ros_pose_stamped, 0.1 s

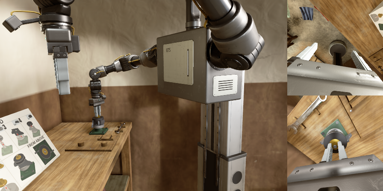R 332 -696 130, 0 0 -100, 80 60 0, 19. L 594 219 439, 0 0 -100, 0 -100 0, 110. Base. Camera 621 732 489, -41 -90 -16, -91 42 -4
right_pose: {position: {x: 0.3322, y: -0.6962, z: 0.1296}, orientation: {x: -0.449, y: -0.894, z: 0.001, w: 0.001}}
right_gripper: {position: 0.0186}
left_pose: {position: {x: 0.5936, y: 0.2191, z: 0.4387}, orientation: {x: -1.000, y: 0.000, z: 0.000, w: 0.000}}
left_gripper: {position: 0.1100}
base: {forward: 0.0000, left: 0.0000, turn_left: 0.000}

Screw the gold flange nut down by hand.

right_pose: {position: {x: 0.3326, y: -0.6963, z: 0.1304}, orientation: {x: -0.621, y: -0.784, z: 0.000, w: 0.002}}
right_gripper: {position: 0.0161}
left_pose: {position: {x: 0.5937, y: 0.2191, z: 0.4386}, orientation: {x: -1.000, y: 0.000, z: 0.000, w: 0.000}}
